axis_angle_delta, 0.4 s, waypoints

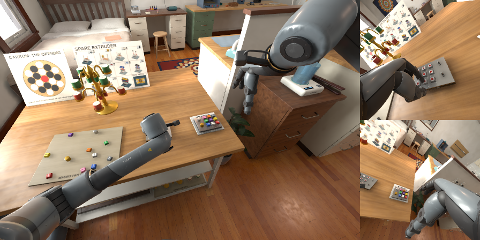R 493 -154 1142, 0 0 -100, 100 0 0, 96, tips 17 -13 122, 29 106 124, 6 107 125, -18 107 121. L 560 159 845, 3 0 -100, -84 -54 -3, 5, tips 17 -31 123, 25 -61 125, 6 -44 75, -13 -40 67. Camera 130 5 1404, 69 5 -72, 7 -100 0

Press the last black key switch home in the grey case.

right position: 0.0 0.0 0.0
left position: 0.0 0.0 -1.4; rotation: 0.05 -0.42 0.91 0.8; gripper: 0.6; thumb: 0.0 0.0 0.0; index: 0.0 -0.2 0.0; middle: 0.0 0.0 0.0; ring: 0.0 0.0 0.0
